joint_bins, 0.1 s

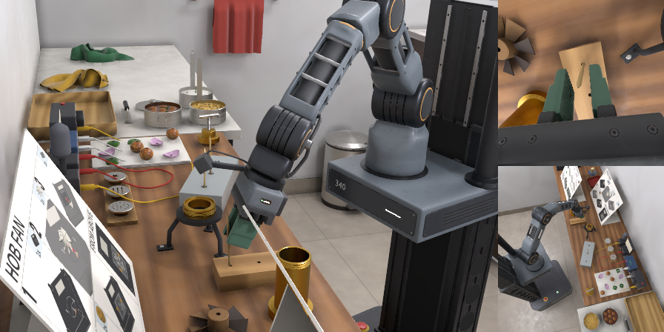R joints -22 39 85 158 -41 59, 613 176 88, 36 -12 -92, -36 -93 -2, 22. Torso joints 484. Base. Camera 1089 912 576, -52 -77 -38, -84 55 3

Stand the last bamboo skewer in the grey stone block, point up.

128 128 128 128 128 128 0 128 128 128 128
